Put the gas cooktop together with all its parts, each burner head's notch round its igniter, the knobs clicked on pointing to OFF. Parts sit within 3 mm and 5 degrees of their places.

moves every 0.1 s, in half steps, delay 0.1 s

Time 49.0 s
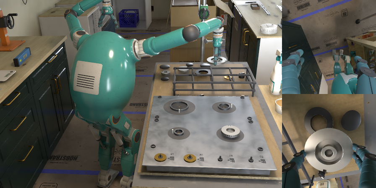C527 R608686734501600500538499593114t500434646i512565647m488566647e560627676 L434659852500600500589500455126t500575645i512426647m488426647e368633843

R426462479499530502500
R449474485499520502500
R477488493
R494496499
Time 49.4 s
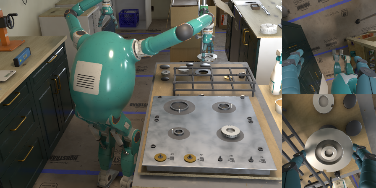C527 R596680731501600500552499585114t500434646i512565647m488566647e553623669 L434659852500600500589500455126t500575645i512426647m488426647e368633843

R499498502
hold
hold
B500500494
R500498500500502500500 B499500485
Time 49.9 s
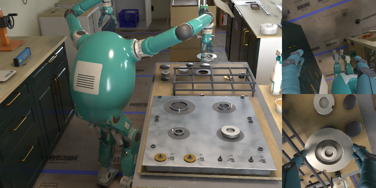C527 R596680731501600500552499585114t500434646i512565647m488566647e553623669 L434659852500600500589500455126t500575645i512426647m488426647e369633844

B499500474
B499500464
B499501454
B499501445
